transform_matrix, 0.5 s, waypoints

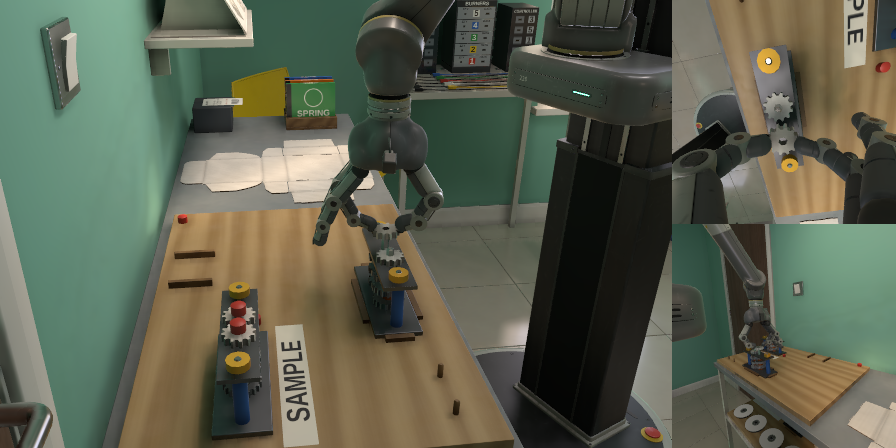R 509 50 135, -1 0 -100, 80 -59 -1, 26, tips 0 -27 158, 30 95 176, 0 22 161, -30 95 176. Base. Camera 1016 761 555, -46 -78 -43, -86 51 0
matrix: 0.594 0.805 -0.005 0.509 0.805 -0.594 0.002 0.050 -0.001 -0.005 -1.000 0.135; gripper: 0.026; thumb: 0.000 -0.027 0.158; index: 0.030 0.095 0.176; middle: 0.000 0.022 0.161; ring: -0.030 0.095 0.176
base: 0.000 0.000 0.000

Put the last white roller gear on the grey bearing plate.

matrix: 0.619 0.785 -0.005 0.509 0.785 -0.619 0.002 0.050 -0.002 -0.005 -1.000 0.125; gripper: 0.011; thumb: 0.000 -0.020 0.155; middle: 0.000 0.010 0.155
